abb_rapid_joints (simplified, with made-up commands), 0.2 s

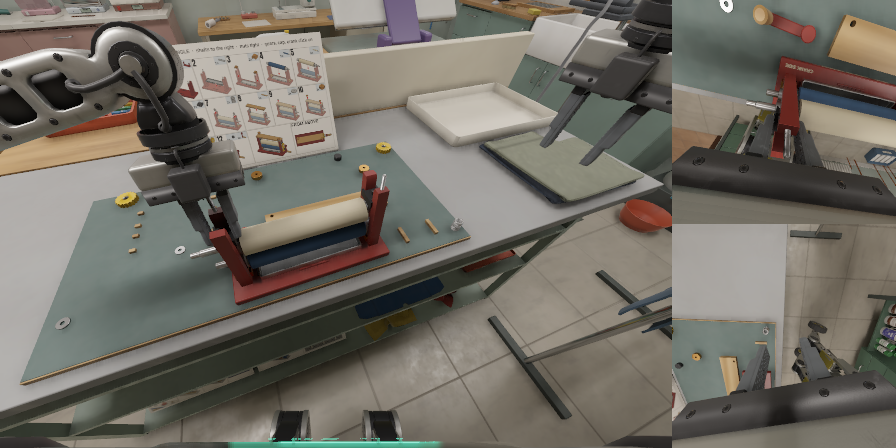R joints 127 63 -113 100 -72 98 -90, 420 -330 1118, 0 0 -100, -82 -57 0, 43. L joints 85 50 -77 117 -74 100 -91, 339 168 1027, -24 -9 -97, 35 -94 0, 28. Torso joints 441. Base. Head 0 50. Camera 117 0 1309, 64 0 -77, 0 -100 0
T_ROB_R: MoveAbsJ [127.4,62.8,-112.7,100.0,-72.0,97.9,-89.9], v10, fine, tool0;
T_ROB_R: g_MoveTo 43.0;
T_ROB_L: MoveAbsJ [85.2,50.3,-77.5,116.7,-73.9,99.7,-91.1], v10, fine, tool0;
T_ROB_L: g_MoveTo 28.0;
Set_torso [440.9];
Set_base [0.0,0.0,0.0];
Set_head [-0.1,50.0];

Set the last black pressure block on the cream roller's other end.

T_ROB_R: MoveAbsJ [123.6,61.4,-112.9,100.0,-73.6,94.2,-94.5], v150, fine, tool0;
T_ROB_R: g_MoveTo 50.0;
T_ROB_L: MoveAbsJ [85.4,50.3,-77.3,116.6,-73.7,100.0,-91.1], v10, fine, tool0;
T_ROB_L: g_MoveTo 43.0;
